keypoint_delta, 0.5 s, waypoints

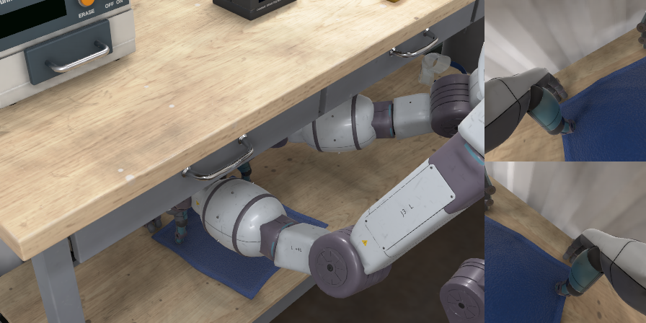R -14 1196 1420, -1 100 0, -78 -1 62, 61, tips 20 17 154, 30 98 155, 6 98 154. L -176 1197 1217, 1 100 0, 79 -1 -62, 60, tips 21 -18 153, 30 -98 155, 6 -98 154. Camera 1218, 1 62 78, 100 -1 0

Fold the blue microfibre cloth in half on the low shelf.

R505502497490500508508500495t501505500i500495500m500495500 L504502497490500507506500494t500495500i500506500m500505500
